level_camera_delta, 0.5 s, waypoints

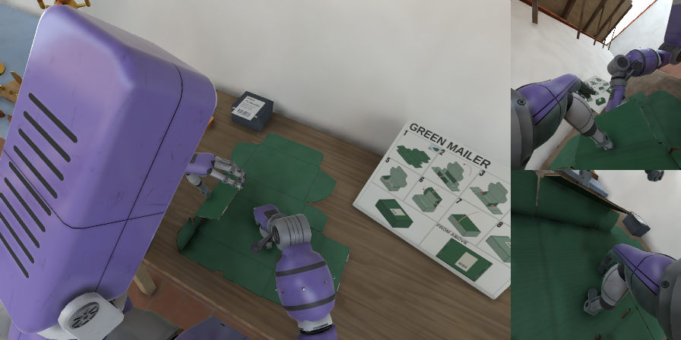R 67 789 420, 0 100 2, -32 -2 95, 25, tips 18 19 106, 16 74 108, 6 44 74, -10 40 66. L -44 653 472, 65 75 -13, -74 66 15, 96, tips 15 10 124, 21 -106 124, 4 -106 125, -13 -107 121. Base. Camera 788, 5 77 64, 100 -6 0

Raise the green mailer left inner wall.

R500511498498500499504t500499501i498507505m500500500r500500500 L511502495499500496500t501499500i500500500m500500500r500500500 B500500500
